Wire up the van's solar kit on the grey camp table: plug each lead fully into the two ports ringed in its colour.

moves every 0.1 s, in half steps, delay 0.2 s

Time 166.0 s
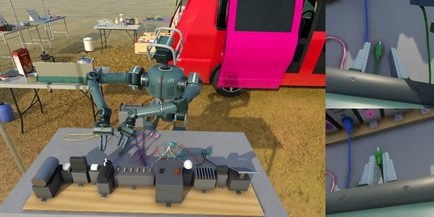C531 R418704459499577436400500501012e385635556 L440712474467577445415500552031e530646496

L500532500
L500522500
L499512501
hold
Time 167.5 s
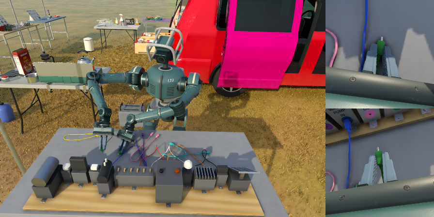C531 R418704459499577436400500501012e385635556 L439721474469577444413500548012e526653498

R498430515 L504414502500492500500
R495420521499498499500e490468536 L506402503499490501500
R490416528e488468543 L511396503499488501500
R486414532e488474546 L515392505500486500500
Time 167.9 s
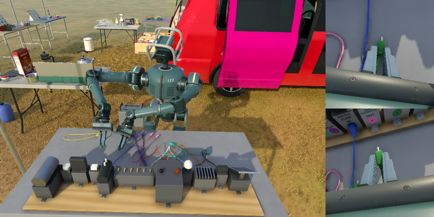C531 R418694460499577436400500501012e384631560 L439709474471577443411500545012e527645497

R483414535e488480549 L520392504500486500500
R478416536e488486549 L525394504499486499500
R469420534500500500500e488490549 L535396503499486499500
R459434526e489496542 L544402498499486501500
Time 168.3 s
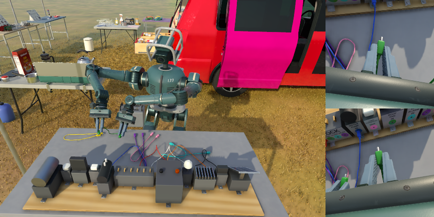C531 R415675467500576435400500501012e381625570 L443686476476576440407500536012e529633498

R456482496e495504515 L560418486499486501500
R458536465499500501500e501512486 L571444474499486499500
R469566447 L568496452500486500500
R480576445497500500500 L555544439500486500500
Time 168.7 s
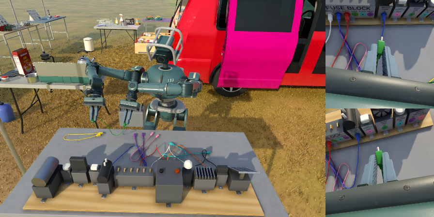C531 R406663471500576435400500501012e379624578 L453665475482575436404500526012e537621498

R489580446 L539574435499488499500
R493580447 L523586439499488499500
R496580447 L511592441500486500500
R498580450e520526444 L506594444499486501500
